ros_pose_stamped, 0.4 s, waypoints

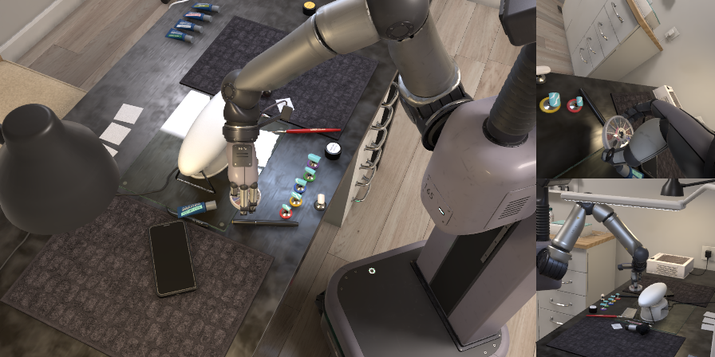R 434 -142 63, 6 0 -100, 27 96 1, 51, tips 13 6 105, 20 69 106, 5 70 105, -8 36 47. Camera 590 399 886, -20 -55 -81, -95 33 1
pose: {position: {x: 0.4345, y: -0.1417, z: 0.0627}, orientation: {x: 0.137, y: 0.990, z: 0.002, w: 0.029}}
gripper: {position: 0.0513}
thumb: {thumb_x: 0.0131, thumb_y: 0.0059, thumb_z: 0.1046}
index: {index_x: 0.0196, index_y: 0.0694, index_z: 0.1056}
middle: {middle_x: 0.0049, middle_y: 0.0702, middle_z: 0.1053}
ring: {ring_x: -0.0085, ring_y: 0.0355, ring_z: 0.0470}

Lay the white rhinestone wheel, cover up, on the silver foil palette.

pose: {position: {x: 0.3677, y: -0.2365, z: 0.0501}, orientation: {x: 0.357, y: 0.934, z: -0.003, w: 0.024}}
gripper: {position: 0.0367}
thumb: {thumb_x: 0.0137, thumb_y: 0.0170, thumb_z: 0.1038}
index: {index_x: 0.0190, index_y: 0.0640, index_z: 0.1054}
middle: {middle_x: 0.0050, middle_y: 0.0637, middle_z: 0.1043}
ring: {ring_x: -0.0085, ring_y: 0.0351, ring_z: 0.0477}
